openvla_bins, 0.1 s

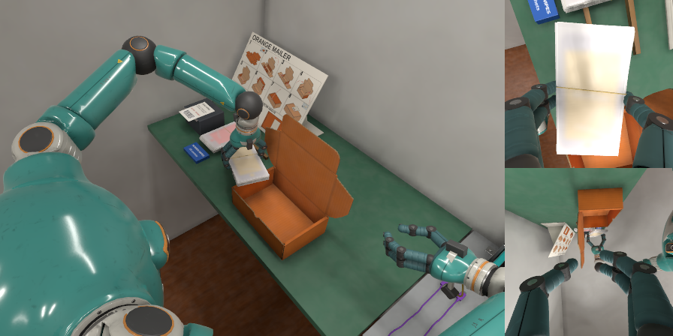R 306 142 722, -57 -29 77, -80 41 -44, 32, tips 0 -25 146, 12 24 147, -12 24 147. L -29 -28 1067, -8 56 83, 94 -22 25, 90, tips 0 57 146, 12 -50 147, -12 -50 147. Base. Camera 840, 2 -71 -70

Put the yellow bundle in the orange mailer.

128 128 128 128 128 128 64 128 128 128 128 128 128 128 128 128 136 138 117 129 114 114 152 128 128 128 128 128 128 128 128 128 128 128 128
